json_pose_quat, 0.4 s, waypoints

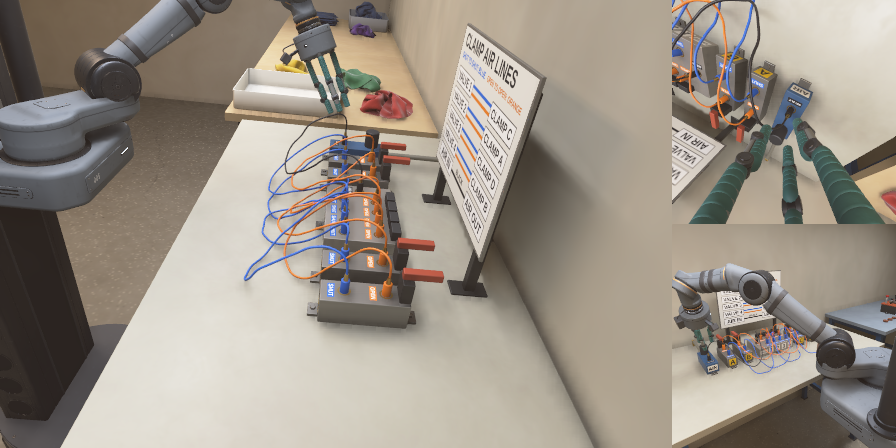R 620 390 974, 45 -19 -87, -80 36 -49, 40. Base. Camera 603 -795 1362, 3 84 -54, 100 2 10
{"arm": {"position": [0.620, 0.390, 0.974], "rotation": [0.141, -0.526, 0.813, -0.208], "gripper": 0.040}, "base": [0.000, 0.000, 0.000]}

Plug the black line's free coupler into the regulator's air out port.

{"arm": {"position": [0.560, 0.417, 1.059], "rotation": [0.138, -0.526, 0.813, -0.209]}}
